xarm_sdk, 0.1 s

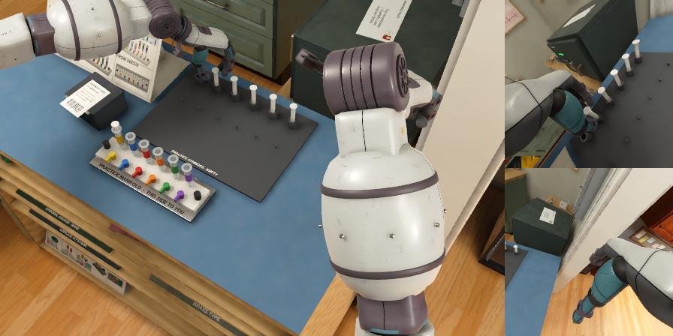R 792 -155 492, 0 0 -100, 100 0 0, 119, tips 21 -14 152, 30 130 154, 6 130 155. L 901 470 90, 0 0 -100, -98 22 0, 30, tips 22 -33 153, 33 -83 154, 9 -83 155. Base. Camera 285 -440 1189, 36 44 -82, 76 -65 -2
right.set_servo_cartesian([791.7, -154.8, 492.1, 179.8, 0.1, 90.0])
right.set_gripper_position(850)
right.move_thumb(21.3, -13.6, 151.9)
right.move_index(30.0, 129.6, 153.6)
right.move_middle(5.7, 130.3, 154.5)
left.set_servo_cartesian([900.8, 470.3, 89.6, -180.0, -0.1, -102.4])
left.set_gripper_position(213)
left.move_thumb(21.6, -32.8, 152.9)
left.move_index(33.1, -83.1, 154.0)
left.move_middle(8.9, -82.9, 154.6)
base.move(0.0, 0.0, 0.0)

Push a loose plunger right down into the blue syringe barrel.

right.set_servo_cartesian([791.9, -154.9, 492.0, 179.8, 0.1, 90.0])
right.move_thumb(21.2, -13.5, 151.9)
right.move_index(30.0, 129.5, 153.6)
right.move_middle(5.7, 130.2, 154.5)
left.set_servo_cartesian([900.9, 470.4, 89.6, -180.0, -0.1, -102.4])
left.set_gripper_position(157)
left.move_thumb(21.6, -36.8, 153.9)
left.move_index(34.1, -80.1, 155.0)
left.move_middle(8.9, -78.2, 154.6)
base.move(0.2, 0.0, 0.0)
